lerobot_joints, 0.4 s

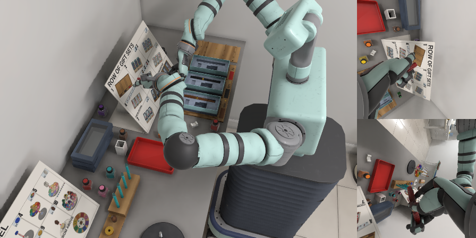R joints 122 62 -100 117 122 -22 -68, 468 10 303, 69 34 -64, -54 83 -14, 2, tips 14 29 104, 13 51 106, 6 38 53. L joints 110 61 -92 117 55 -41 -111, 563 10 336, 65 -75 13, -26 -6 96, 0, tips 45 -84 65, 19 -39 47, 4 -38 45. Torso joints 237. Base. Camera 209 791 1142, 16 -59 -79, -96 -27 0
{"right_j1.pos": 121.8, "right_j2.pos": 61.9, "right_j3.pos": -100.1, "right_j4.pos": 117.4, "right_j5.pos": 122.2, "right_j6.pos": -22.0, "right_j7.pos": -68.2, "right_grip.pos": 3, "right_thumb_x.pos": 13.7, "right_thumb_y.pos": 29.4, "right_thumb_z.pos": 104.1, "right_index_x.pos": 12.9, "right_index_y.pos": 51.1, "right_index_z.pos": 105.6, "right_middle_x.pos": 5.7, "right_middle_y.pos": 37.8, "right_middle_z.pos": 52.9, "left_j1.pos": 110.1, "left_j2.pos": 61.0, "left_j3.pos": -92.3, "left_j4.pos": 116.5, "left_j5.pos": 55.4, "left_j6.pos": -40.6, "left_j7.pos": -111.1, "left_grip.pos": 0, "left_thumb_x.pos": 45.1, "left_thumb_y.pos": -84.4, "left_thumb_z.pos": 64.9, "left_index_x.pos": 18.8, "left_index_y.pos": -38.7, "left_index_z.pos": 47.0, "left_middle_x.pos": 4.1, "left_middle_y.pos": -37.8, "left_middle_z.pos": 45.0, "t1.pos": 236.9, "forward.pos": 0.0, "left.pos": 0.0, "turn_left.pos": 0.0}

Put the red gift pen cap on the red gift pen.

{"right_j1.pos": 95.4, "right_j2.pos": 64.5, "right_j3.pos": -75.5, "right_j4.pos": 113.1, "right_j5.pos": 144.2, "right_j6.pos": -30.0, "right_j7.pos": -90.9, "right_grip.pos": 0, "right_thumb_x.pos": 13.6, "right_thumb_y.pos": 39.4, "right_thumb_z.pos": 100.7, "right_index_x.pos": 14.7, "right_index_y.pos": 39.7, "right_index_z.pos": 101.5, "right_middle_x.pos": 5.7, "right_middle_y.pos": 37.8, "right_middle_z.pos": 52.9, "left_j1.pos": 110.1, "left_j2.pos": 61.1, "left_j3.pos": -92.1, "left_j4.pos": 116.8, "left_j5.pos": 55.2, "left_j6.pos": -41.0, "left_j7.pos": -110.7, "left_grip.pos": 0, "left_thumb_x.pos": 45.5, "left_thumb_y.pos": -84.0, "left_thumb_z.pos": 65.1, "left_index_x.pos": 19.0, "left_index_y.pos": -41.3, "left_index_z.pos": 46.9, "left_middle_x.pos": 4.1, "left_middle_y.pos": -40.8, "left_middle_z.pos": 44.0, "t1.pos": 236.9, "forward.pos": -0.1, "left.pos": -0.1, "turn_left.pos": 0.0}
